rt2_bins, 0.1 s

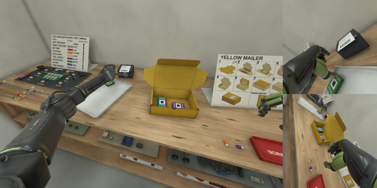R 411 -293 221, 20 3 -98, 64 75 16, 37, tips 16 21 125, 20 72 125, 4 72 125, -12 73 122, -27 75 109. L 763 445 68, 47 33 -82, -78 -29 -56, 50, tips 15 -3 125, 15 -92 126, 6 -43 75, -10 -40 66, -21 -39 60. Base. Head 16 39. Camera 104 24 482, 75 22 -63, 28 -96 0

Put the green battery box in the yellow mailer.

0 128 128 128 128 128 128 158 128 128 128 128 128 128 128 128 128 128 128 128 128 128 128 125 127 129 137 135 119 120 128 128 128 128 128 128 128 128 128 128 128 128 128 128 128 128 128 128 128 128
